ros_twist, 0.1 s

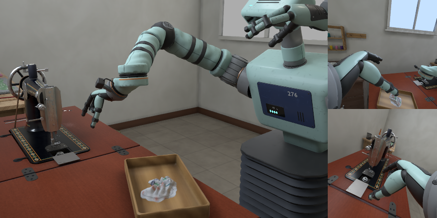R 702 -278 121, 44 -17 -88, -7 -99 15, 47, tips 12 -1 105, 13 80 106, 5 36 62. L 506 158 360, 31 -77 -56, -94 -17 -29, 81, tips 13 10 103, 18 -89 104, 3 -89 105. Camera 1015 551 390, -55 -79 -27, -82 58 -1

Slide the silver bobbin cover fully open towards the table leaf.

right_twist: {linear: {x: -0.034, y: 0.009, z: 0.046}, angular: {x: 0.00, y: 0.00, z: 0.00}}
right_gripper: {position: 0.048}
right_thumb: {thumb_x: 0.000, thumb_y: 0.000, thumb_z: 0.000}
right_index: {index_x: -0.003, index_y: 0.001, index_z: -0.010}
right_middle: {middle_x: 0.000, middle_y: 0.000, middle_z: 0.000}
left_twist: {linear: {x: 0.000, y: 0.000, z: 0.000}, angular: {x: 0.00, y: 0.00, z: 0.00}}
left_gripper: {position: 0.081}
left_thumb: {thumb_x: 0.000, thumb_y: 0.000, thumb_z: 0.000}
left_index: {index_x: 0.000, index_y: 0.000, index_z: 0.000}
left_middle: {middle_x: 0.000, middle_y: 0.000, middle_z: 0.000}
